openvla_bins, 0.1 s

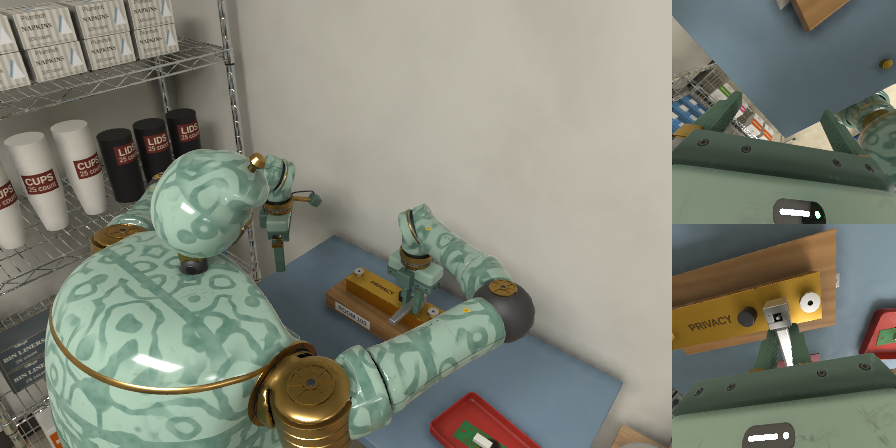R 168 179 1094, 1 84 54, 74 35 -57, 17. L -129 66 1192, 1 83 55, 0 55 -83, 110. Base. Camera 1714, -1 -84 -55

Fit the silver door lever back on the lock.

128 130 129 128 128 128 0 128 128 128 128 128 128 255 128 128 128
